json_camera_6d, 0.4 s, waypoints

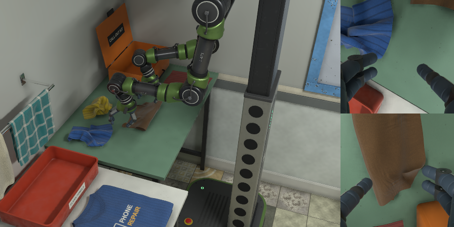R -118 -82 2276, -15 76 64, -93 -33 18, 71, tips 0 -45 145, 12 43 147, -12 43 147. L -234 42 2052, -32 68 67, 94 29 15, 57, tips 0 37 146, 12 -36 146, -12 -36 146. Base. Camera 1401, 1 -80 -60
{"right": {"position": [-0.118, -0.082, 2.276], "rotation": [-0.342, 0.566, -0.750, -0.928, -0.327, 0.177], "gripper": 0.071, "thumb": [0.000, -0.045, 0.145], "index": [0.012, 0.043, 0.147], "middle": [-0.012, 0.043, 0.147]}, "left": {"position": [-0.234, 0.042, 2.052], "rotation": [0.091, -0.677, 0.731, 0.943, 0.293, 0.155], "gripper": 0.057, "thumb": [0.000, 0.037, 0.146], "index": [0.012, -0.036, 0.146], "middle": [-0.012, -0.036, 0.146]}, "base": [0.000, 0.000, 0.000]}

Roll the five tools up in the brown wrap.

{"right": {"position": [-0.116, -0.065, 2.241], "rotation": [-0.343, 0.564, -0.751, -0.927, -0.333, 0.173], "gripper": 0.081, "thumb": [0.000, -0.049, 0.145], "index": [0.012, 0.048, 0.147], "middle": [-0.012, 0.048, 0.147]}, "left": {"position": [-0.242, 0.058, 2.018], "rotation": [0.029, -0.702, 0.711, 0.932, 0.277, 0.235], "gripper": 0.060, "thumb": [0.000, 0.039, 0.146], "index": [0.012, -0.038, 0.146], "middle": [-0.012, -0.038, 0.146]}, "base": [0.000, 0.000, 0.000]}
